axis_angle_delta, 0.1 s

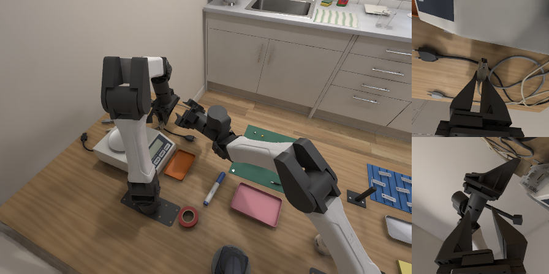R 377 337 150, 26 96 9, -75 26 -61, 45. L 367 428 51, 9 0 -100, 1 100 0, 14. Camera -90 31 641, 59 26 -76, 41 -91 0

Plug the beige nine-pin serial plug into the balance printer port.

right position: 0.0 0.0 0.0
left position: -0.4 0.1 -0.1; rotation: 0.92 -0.28 -0.26 0.2; gripper: 0.4
